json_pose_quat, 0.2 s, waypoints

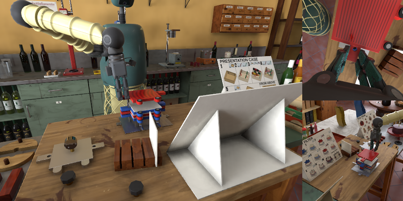R 761 -78 147, -2 9 -100, 99 12 -1, 28. Base. Camera 1468 -117 388, -91 22 -36, 23 97 0
{"arm": {"position": [0.761, -0.078, 0.147], "rotation": [0.039, -0.663, -0.747, -0.028], "gripper": 0.028}, "base": [0.000, 0.000, 0.000]}

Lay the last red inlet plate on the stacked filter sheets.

{"arm": {"position": [0.761, -0.077, 0.139], "rotation": [0.040, -0.663, -0.747, -0.030], "gripper": 0.001}}
